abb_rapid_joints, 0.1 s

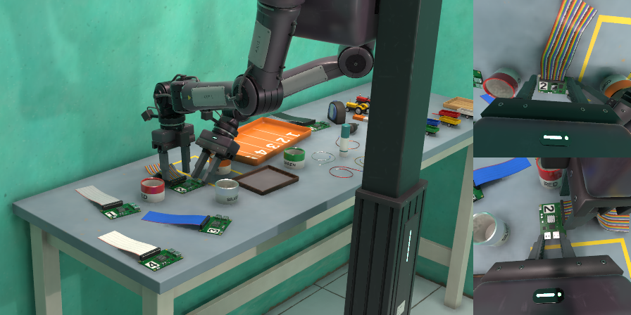R joints 7 6 -28 64 -45 -29 -15, 405 47 17, 10 62 -78, 99 -15 0, 30. L joints 10 -3 -17 68 -2 -85 11, 447 100 37, -12 3 -99, -14 -99 -1, 61. Torso joints 930. Base. Camera -742 1597 843, 52 -77 -37, -82 -57 4
T_ROB_R: MoveAbsJ [7.3,6.4,-28.4,63.8,-45.2,-29.2,-15.2], vmax, fine, tool0;
T_ROB_R: g_MoveTo 29.9;
T_ROB_L: MoveAbsJ [9.5,-3.4,-17.0,67.9,-2.0,-85.1,11.4], vmax, fine, tool0;
T_ROB_L: g_MoveTo 61.5;
Set_torso [930.4];
Set_base [0.0,0.0,0.0];

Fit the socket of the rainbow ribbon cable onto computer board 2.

T_ROB_R: MoveAbsJ [7.2,6.4,-28.4,63.9,-45.2,-29.2,-15.1], vmax, fine, tool0;
T_ROB_R: g_MoveTo 0.0;
T_ROB_L: MoveAbsJ [6.3,-2.0,-18.2,72.6,-1.9,-82.8,11.6], vmax, fine, tool0;
T_ROB_L: g_MoveTo 30.5;
Set_base [0.1,0.1,0.0];
